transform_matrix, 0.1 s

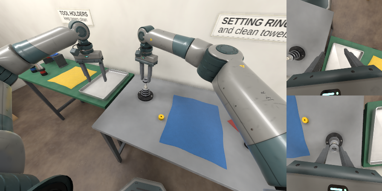R 693 105 973, 0 0 -100, 44 90 0, 43. L 596 392 999, 0 0 -100, -24 97 0, 85. Base. Camera 138 18 1351, 72 13 -68, 18 -98 0
right matrix: -0.897 0.442 -0.001 0.693 0.442 0.897 0.000 0.105 0.001 0.000 -1.000 0.973; gripper: 0.043
left matrix: -0.972 -0.235 -0.001 0.596 -0.235 0.972 0.000 0.392 0.001 0.000 -1.000 0.999; gripper: 0.085
base: 0.000 0.000 0.000

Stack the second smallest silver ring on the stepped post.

right matrix: -0.897 0.442 -0.001 0.693 0.442 0.897 0.001 0.105 0.002 0.001 -1.000 0.968; gripper: 0.033
